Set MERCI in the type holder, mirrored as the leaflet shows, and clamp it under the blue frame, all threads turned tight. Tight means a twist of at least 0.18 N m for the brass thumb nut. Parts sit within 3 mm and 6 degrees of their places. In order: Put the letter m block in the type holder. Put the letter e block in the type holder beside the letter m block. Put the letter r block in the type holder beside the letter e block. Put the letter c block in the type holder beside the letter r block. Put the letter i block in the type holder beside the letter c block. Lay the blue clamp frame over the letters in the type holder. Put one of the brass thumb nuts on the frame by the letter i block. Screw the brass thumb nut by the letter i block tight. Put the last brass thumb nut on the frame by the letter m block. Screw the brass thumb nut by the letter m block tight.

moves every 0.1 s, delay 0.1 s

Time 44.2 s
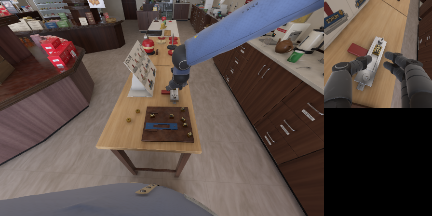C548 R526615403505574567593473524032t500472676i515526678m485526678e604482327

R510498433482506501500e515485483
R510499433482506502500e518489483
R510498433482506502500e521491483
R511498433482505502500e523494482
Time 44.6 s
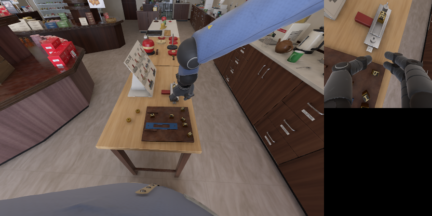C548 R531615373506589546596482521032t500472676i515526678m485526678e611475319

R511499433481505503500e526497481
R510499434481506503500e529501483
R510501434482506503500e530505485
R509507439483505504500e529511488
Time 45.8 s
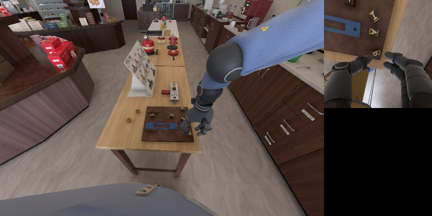C548 R539620319500600500599500511032t500472676i515526678m485526678e631478309

R494506499
R493510499
R495512499
R498512500
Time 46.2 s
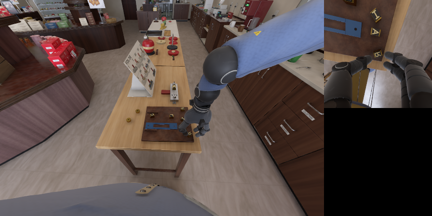C548 R538623319500600500599500511032t500472676i515526678m485526678e628480312

R499510499
R499506499
R499503499
hold
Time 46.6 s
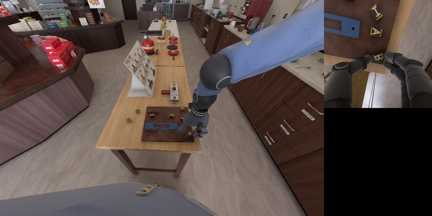C548 R537628319500600500599500511032t500472676i515526678m485526678e628484315

R498500499
hold
hold
Rt500504501i500496501
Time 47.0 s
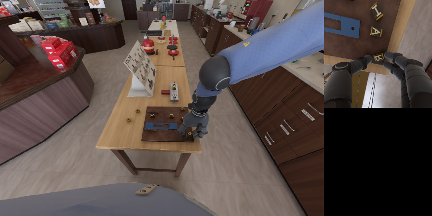C548 R537629319500600500599500511032t500472676i515526678m485526678e628484316

Rt500508499i500492497
Rt500508499i500492498
Rt500509498i500492497
Rt500509498i500492497
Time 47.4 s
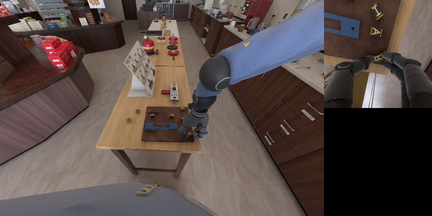C548 R537629319500600500599500511023t500478676i515521677m485526678e628484316

hold
Rt500506498
Ri500491497
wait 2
R499493499e504494494
R499485500500501500500e505489489
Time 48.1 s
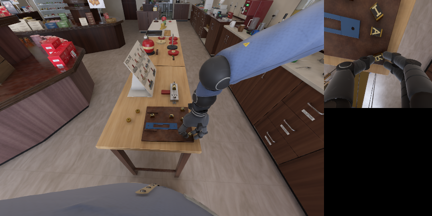C548 R537629319500600500599500511021t500480676i515522677m485526678e628484316

R498474505e506484483
R497467514501502500500e505480480
R494473530501506499500e497485490
R490484547501509498500e487495505
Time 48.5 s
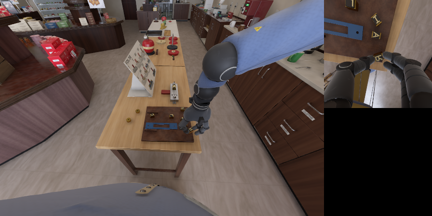C548 R537619322500600500600500509021t500480676i515522677m485526678e628476309

R488493559501510497500e479502516
R488497564502511497500e474504521
R488499566502512497500e471506523
R488500565502512496500e469508524
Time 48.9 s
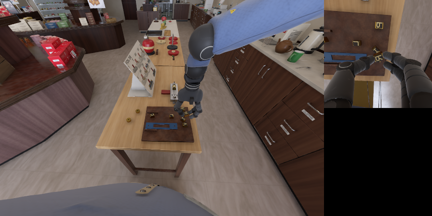C548 R533615343503600501600497496021t500480676i515522677m485526678e619475315

R488499566503512496500e466509524
R487499567503512497500e463509524
R487499566502512497500
R487499567502512496500
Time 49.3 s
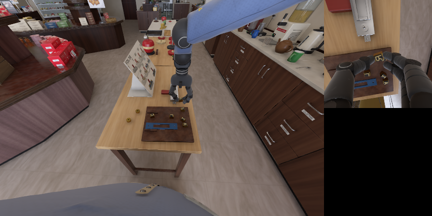C548 R528615376508600501597492475021t500480676i515522677m485526678e604479325

R488500563503511496500
R489501557503510497500
R492502543502508497500
R495504526502505498500
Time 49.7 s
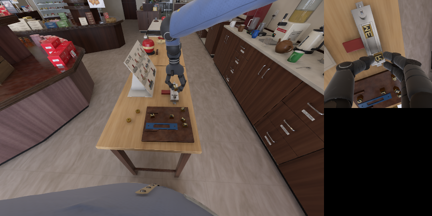C548 R524615400513599500591488461021t500480676i515522677m485526678e586485335

R497505511
R499503503
R499501500501500499500
hold
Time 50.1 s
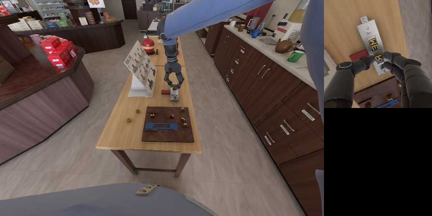C548 R523617411515599500588487455021t500480676i515522677m485526678e581488338

hold
hold
R499500499
R499502500
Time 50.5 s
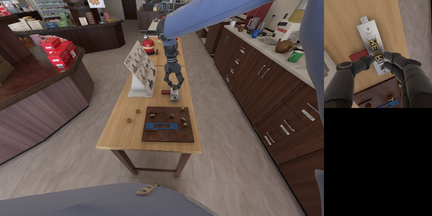C548 R523617411515599501588487455021t500480676i515522677m485526678e580488338

R499504501
R499504501500499499500
R499504500e494503502
R499504499e496503502
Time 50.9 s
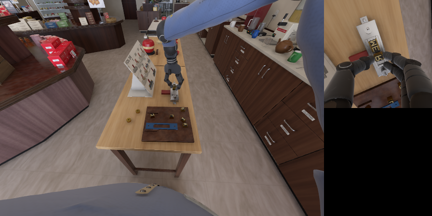C548 R523619412516599501588486455021t500480676i515522677m485526678e579490339

R500504499
R499504500
R499504500
R499504500
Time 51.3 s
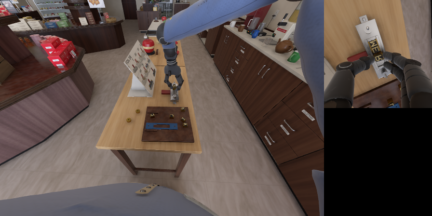C548 R523622412516599501588486455021t500480676i515522677m485526678e579490339

R499503500
R499502500
R498501500
R496500500
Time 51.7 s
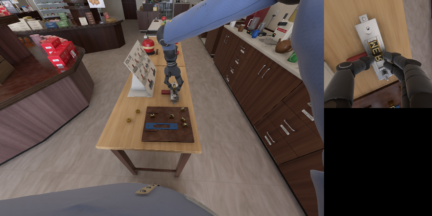C548 R523624412516599501588486455021t500480676i515522677m485526678e579492340

R497499499500500502500
R500499499500500506500
R502499500501500510500
R503500500501500511500
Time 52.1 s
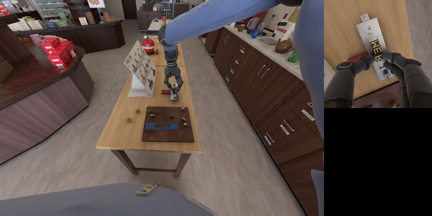C548 R523624412512599501589490455021t500480676i515522677m485526678e583493340

R502500500500500508500
R500500500500500504500
R499500500
hold
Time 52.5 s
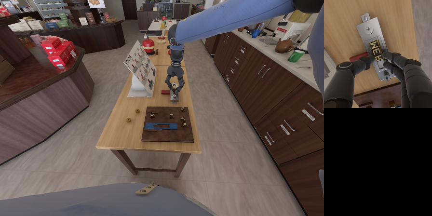C548 R523625412501600501589500455021t500480676i515522677m485526678e593496338

hold
R499499500t500503499i500495499
R499498500t500501500i500499500
Rt500498500i500501500m500502500
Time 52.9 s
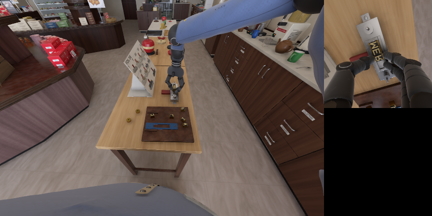C548 R523625413500600501589500455022t500480676i515522677m485526678e594496338

Rt500497500i500503500m500503500
Rt500497500
R499497499m500499500
R499493499t500495500
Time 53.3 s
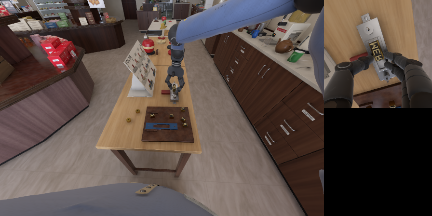C548 R523625413500600501589501455027t500477677i515525677m485528678e594496338

R499488499
R498481497500502499500i500501501
R495476494500505499500
R489482485501513498500t500499500
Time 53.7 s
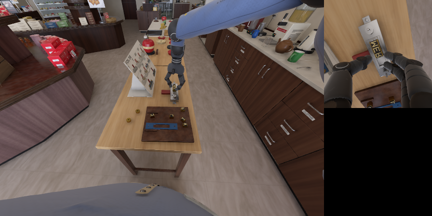C548 R523618412501600502588500453031t500473677i515526678m485527678e594493337

R484492476503523495500
R479498468503531493500e483499504
R475499462502536492500e475500507
R473499460501538491500e469504510
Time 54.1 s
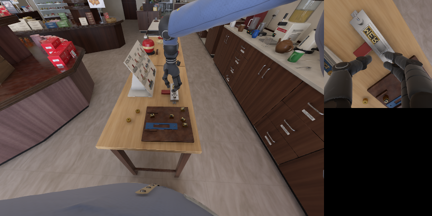C548 R517615403507600504569498428032t500472677i515526678m485527678e591490336

R472499459500539491500e464504510
R473500460498539491500e453491504
R474500461497539491500e444477495
R473499461496539491500e444474490
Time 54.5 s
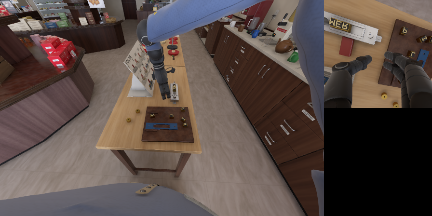C548 R505615383521598495509493401032t500472677i515526678m485527678e576488338

R473499460495540492500e459489496
R474499460493540493500e478503503
R476501461492540495500e494513508
R478505465492536496500e511525514
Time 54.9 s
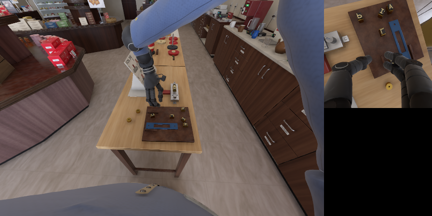C548 R494615365523594474450488414032t500472677i515526678m485527678e559482336

R481509468493532497500e522535518
R487509478494522499500
R493506488496512500500
R496503495498505500500
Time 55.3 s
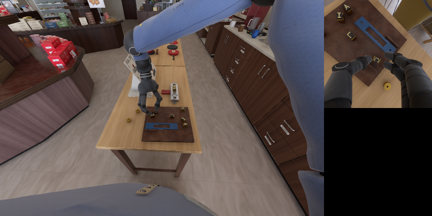C548 R486618354513591460421485441032t500472677i515526678m485527678e565493342

hold
hold
hold
R500499499
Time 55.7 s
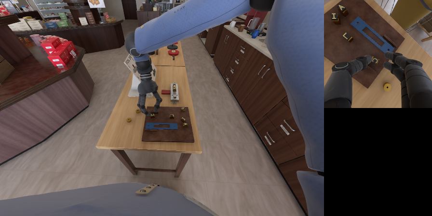C548 R486619352511590457418484445032t500472677i515526678m485527678e567495343

hold
hold
R500499499
hold
hold
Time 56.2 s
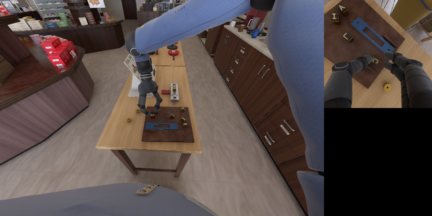C548 R486619352511590457418484445032t500472677i515526678m485527678e567495343

hold
R501503500500501500500
R502506500500502500500
R503510500501502500500
R502513499501502500500
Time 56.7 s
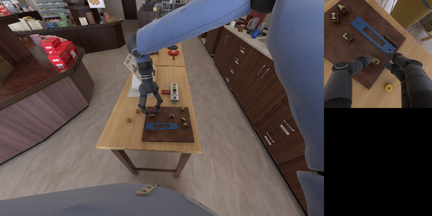C548 R487621353511590457418484446032t500472677i515526678m485527678e568497344

R500513499
R499511500
R499507499
R499504499
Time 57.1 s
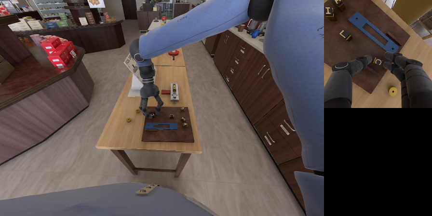C548 R487627353510590458416484447032t500472677i515526678m485527678e569501345

hold
hold
hold
Rt500507500m500493499
Rt500508499m500492498
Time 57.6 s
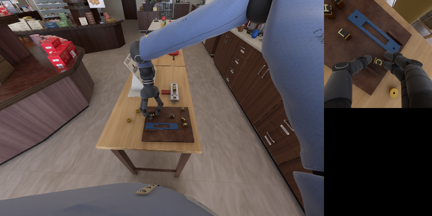C548 R487628353510590458417484447032t500472677i515526678m485526678e570502346

Rt500508499m500492498
Rt500509498m500492497
Rm500492497
hold
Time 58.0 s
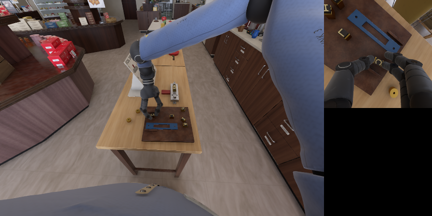C548 R487628353510590458417484447022t500479676i515526678m485521677e570502346

hold
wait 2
R499494499
R500487499500499500500
R501476502500496500500
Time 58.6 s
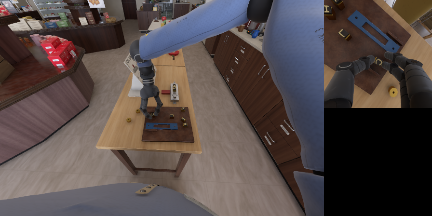C548 R487627353510590458417484447022t500480676i515526678m485521677e570501345

R502469505500491500500e479463485
R506474512500481499500e457454480
R510485518500470498500e442460479
R513494524501463497500e436467478
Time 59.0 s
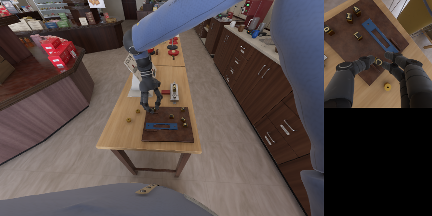C548 R490616357519590461430485430022t500480676i515526678m485521677e561487340

R515498526502459497500e441474479
R517499526502458498500e465488489
R518500526502458498500e487497496
R519500526503457499500e499495496
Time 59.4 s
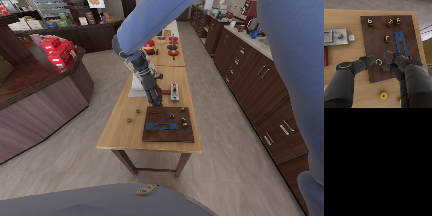C548 R498615369540590481484487402022t500480676i515526678m485521677e540476332

R518499525504457499500e505488492
R518498524504457499500e512483490
R519499524503457500500e532491498
R520499525503457501500e545493499
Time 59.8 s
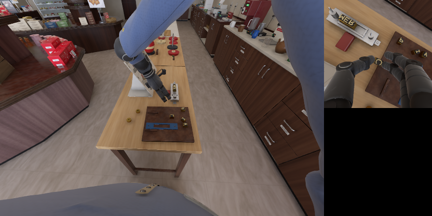C548 R506615382544589513546490412022t500480676i515526678m485521677e542471328

R521500526503457502500
R521499526503457502500
R520498525503458502500
R518498524503460503500e568498491
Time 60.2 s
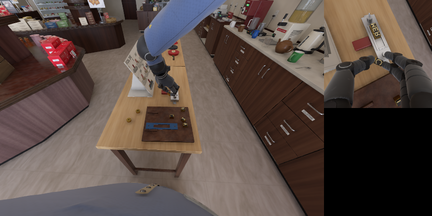C548 R514616394525589539590493458022t500480676i515526678m485521677e562466326

R517499522502463504500e570504490
R517499522502465504500e571510490
R516499521502467503500
R511499516501474503500
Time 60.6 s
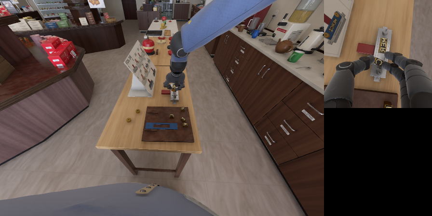C548 R521615404501588547600496505022t500480676i515526678m485521677e589466321

R505501509500485502500e540520499
R501502504500493501500e528521504
R500502501501498501500e519517504
R499501500e512512504
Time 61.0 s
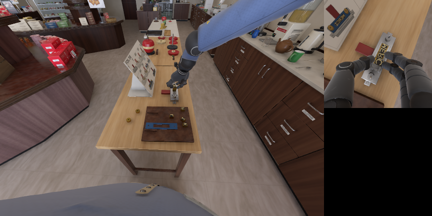C548 R524616409487588546595498532022t500480676i515526678m485521677e605473320

hold
hold
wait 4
R498499500
hold
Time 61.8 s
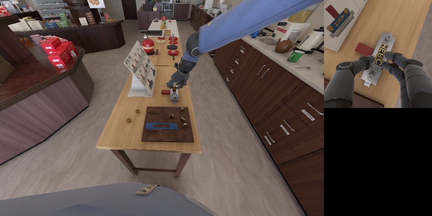C548 R524617409486587547595498531022t500480676i515526678m485521677e608475321

hold
hold
R499500499
R498502499e505510504
R498504499500499499500e508514506
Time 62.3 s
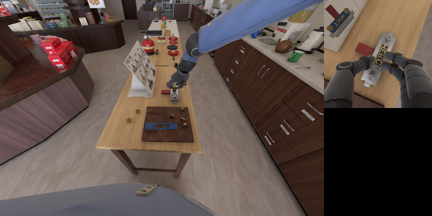C548 R524617409486587547595498531022t500480676i515526678m485522677e608476321

R499504500e509515506
R499503500500500500500e508515506
R499504499e506512505
R499504500
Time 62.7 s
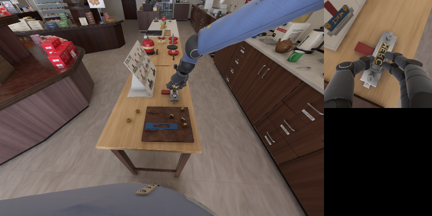C548 R523620409486588546595498532022t500480676i515526678m485521677e611481323

R499503500
R499503500
R499503500
R499503499
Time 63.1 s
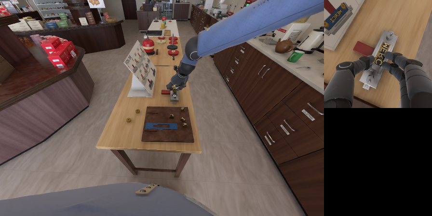C548 R523622409486588546595498532022t500480676i515526678m485521677e611483324

R500501499
R501500500
R500499500500500496500
R497500500499500492500
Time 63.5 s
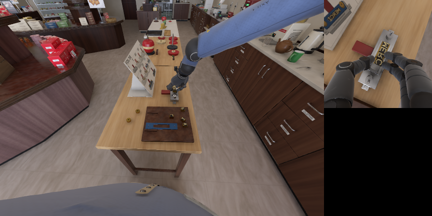C548 R524623409487588546595497532022t500480676i515526678m485521677e612484325

R494500500499500490500
R494501500500500489500
R496500500500500493500
hold
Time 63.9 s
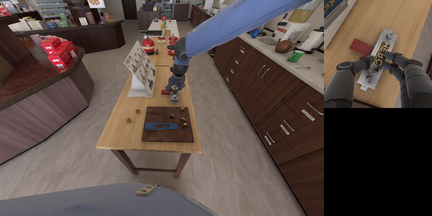C548 R523624410499589545593484532021t500481676i515526678m485522677e599480328

R500499500
R499499500
R498499499500500499500
hold
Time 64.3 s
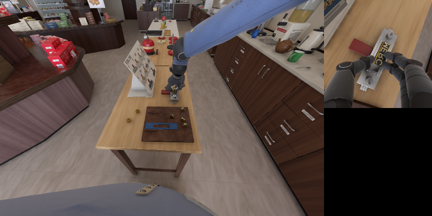C548 R523624410500589545593484532021t500481676i515526678m485522676e597480328

Rt500504499m500493498
Rt500502499m500497499
R499498499t500499500i500501500m500501500
Rt500498500i500502500m500502500
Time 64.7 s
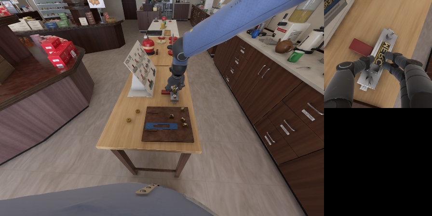C548 R523624410500589545593483532022t500480677i515526678m485522677e596479328

Rt500497500i500504500m500503500
Ri500502500
R499498500t500494500i500499500
R499494500i500497500m500500501
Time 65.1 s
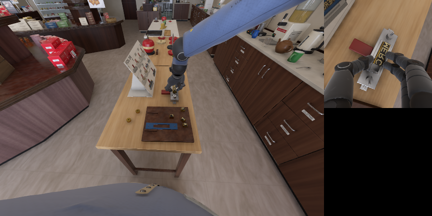C548 R523624410500589545593483532028t500477677i515529678m485525677e596479328

R499490499m500500501
R499483497m500501501
R500478495500502500500
R502482484500506500500e499486491
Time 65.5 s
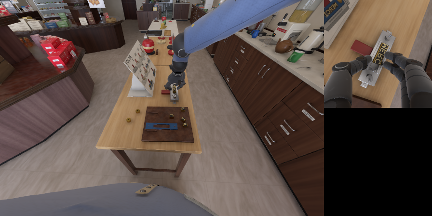C548 R523618409500589545593483532032t500472677i515526678m485526678e597477326

R504491471500510500500e495487492
R506497456500516499500e491488494
R508499444499520499500e487487494
R508499437499522500500e484485493
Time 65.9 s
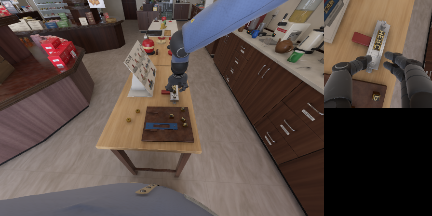C548 R526615394509589545598484514032t500472677i515526678m485526678e595470322

R509499436499523499500e481485494
R510500437499523499500e478487496
R509502438498523499500e478489497
R508506444498521499500e479495502
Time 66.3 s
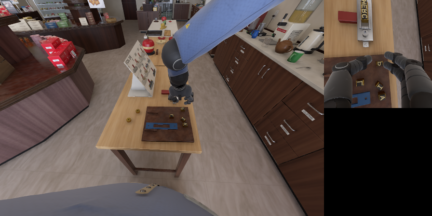C548 R531615366522589539597485480032t500472677i515526678m485526678e588463319

R507510453498518499500e481500505
R505510468499512499500
R502507483499506499500
R500503493
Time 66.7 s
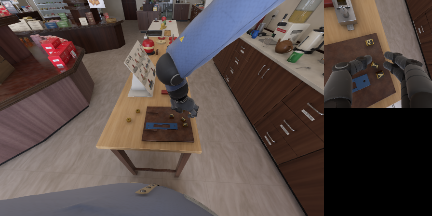C548 R534619349530590533590485459032t500472677i515526678m485526678e580461320

hold
hold
R495502498499501500500
R493506498499502500500
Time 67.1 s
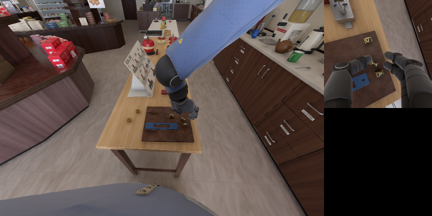C548 R534620348531590532590484459032t500472677i515526678m485526678e579462320

R494510499
R496512499
R498512499
R499510499
